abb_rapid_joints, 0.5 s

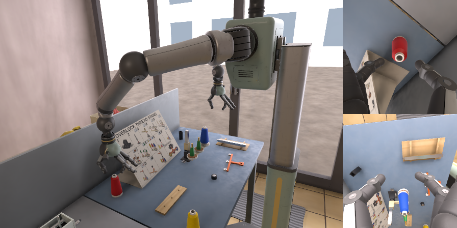R joints 97 67 -124 136 -68 -17 -25, 323 -301 247, 0 0 -100, -100 0 0, 56, tips 0 -38 145, 23 102 129, 0 36 146, -23 103 129. L joints 83 48 -124 70 -51 8 -33, 546 441 132, 0 0 -100, 86 51 0, 58, tips 0 38 145, 23 -99 132, 0 -37 146, -23 -102 129. Torso joints 928. Base. Camera -169 1039 701, 51 -80 -33, -85 -52 -5
T_ROB_R: MoveAbsJ [97.4,67.2,-124.4,135.8,-67.9,-17.4,-25.4], vmax, fine, tool0;
T_ROB_R: g_MoveTo 56.4;
T_ROB_R: Set_thumb [0.0,-37.6,144.8];
T_ROB_R: Set_index [23.0,102.4,129.2];
T_ROB_R: Set_middle [0.0,36.4,146.3];
T_ROB_R: Set_ring [-23.0,102.9,128.9];
T_ROB_L: MoveAbsJ [82.7,48.1,-123.8,69.8,-51.1,7.9,-33.5], vmax, fine, tool0;
T_ROB_L: g_MoveTo 57.9;
T_ROB_L: Set_thumb [0.0,38.5,144.7];
T_ROB_L: Set_index [23.0,-99.1,132.2];
T_ROB_L: Set_middle [0.0,-37.1,146.2];
T_ROB_L: Set_ring [-23.0,-102.4,129.0];
Set_torso [928.1];
Set_base [0.0,0.0,0.0];

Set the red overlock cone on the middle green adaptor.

T_ROB_R: MoveAbsJ [97.4,67.2,-124.4,135.8,-67.9,-17.3,-25.4], vmax, fine, tool0;
T_ROB_R: g_MoveTo 56.6;
T_ROB_R: Set_thumb [0.0,-38.0,144.6];
T_ROB_R: Set_index [23.0,102.7,128.9];
T_ROB_R: Set_middle [0.0,37.2,146.8];
T_ROB_R: Set_ring [-23.0,102.8,129.0];
T_ROB_L: MoveAbsJ [79.4,46.7,-123.6,66.3,-48.5,8.8,-34.3], vmax, fine, tool0;
T_ROB_L: g_MoveTo 59.0;
T_ROB_L: Set_thumb [0.0,38.8,144.8];
T_ROB_L: Set_index [23.0,-103.4,128.0];
T_ROB_L: Set_middle [0.0,-37.0,146.1];
T_ROB_L: Set_ring [-23.0,-102.3,129.2];
